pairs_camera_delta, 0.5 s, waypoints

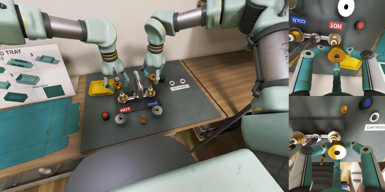R 46 -95 585, -1 64 77, 96 22 -17, 38, tips 0 -26 146, 24 14 146, -23 14 146. L -132 -53 553, 0 63 78, -62 61 -50, 38, tips 0 27 147, 23 -14 146, -24 -14 146. Base. Head -14 51. Camera 1443, 0 -63 -78

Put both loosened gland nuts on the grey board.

R: position x=+62 y=+5 z=+97 rotation rx=+0.0 ry=+19.6 rz=+23.7 grip=-15 thumb thumb_x=+0 thumb_y=+26 thumb_z=-13 index index_x=-30 index_y=-18 index_z=-19 middle middle_x=+33 middle_y=-17 middle_z=-20 | L: position x=-87 y=+52 z=+57 rotation rx=-0.2 ry=+18.2 rz=+22.3 grip=-15 thumb thumb_x=+0 thumb_y=-28 thumb_z=-14 index index_x=-30 index_y=+19 index_z=-20 middle middle_x=+33 middle_y=+20 middle_z=-21 | base forward=+0 left=+0 turn_left=+0.0 | head pan=+0.1 tilt=+0.0
